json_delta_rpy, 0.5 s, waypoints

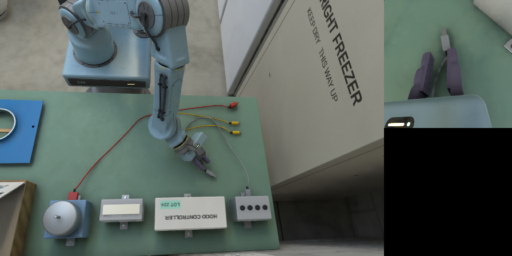R 533 401 837, 54 66 -52, 81 -58 10, 21. Camera 743 259 1653, -39 12 -91, 3 99 12

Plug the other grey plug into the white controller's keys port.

{"arm": {"position": {"x": -11.8, "y": -5.0, "z": 13.4}, "rotation": {"roll": -1.9, "pitch": 1.7, "yaw": -11.5}}}
